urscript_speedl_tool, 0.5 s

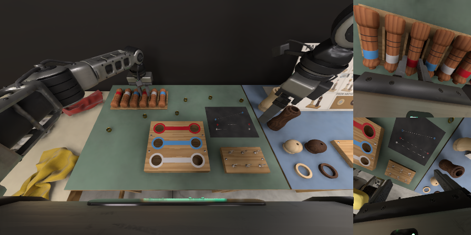R 292 273 226, 0 100 0, 76 0 65, 110. L -175 454 480, 0 100 0, -100 0 -1, 27. Base. Head 0 55. Camera 485, 0 82 57, 100 0 0

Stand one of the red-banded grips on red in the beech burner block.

speedl(in_tool([0.000, 0.000, 0.000, 0.00, 0.00, 0.00]), a=5) # right
rq_move(0) # right
speedl(in_tool([0.015, -0.019, -0.079, 0.02, -0.11, 0.04]), a=5) # left
rq_move(255) # left
set_base([0.000, 0.000, 0.000])
set_head([0.00, 0.00])
